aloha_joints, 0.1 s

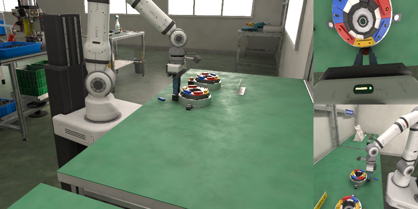R joints -34 -2 134 0 48 24, 329 180 43, 0 0 -100, 17 -99 0, 16. Torso joints 365. Base. Camera 848 -796 389, -50 79 -35, 84 54 1
[-0.591, -0.036, 2.341, -0.002, 0.832, 0.420, 0.15, 0.365, 0.000, 0.000, 0.000]

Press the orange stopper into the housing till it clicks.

[-0.591, -0.035, 2.342, -0.003, 0.831, 0.421, 0.00, 0.365, 0.000, 0.000, 0.000]
